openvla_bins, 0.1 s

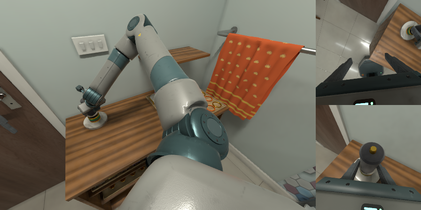R -424 39 728, -52 31 80, 61 -52 60, 65. L -491 119 313, 0 75 66, 40 -60 69, 128. Base. Head -66 41. Camera 604, 0 -75 -66

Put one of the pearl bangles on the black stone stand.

128 129 129 128 128 128 175 128 128 128 128 128 128 255 128 128 128 128 128
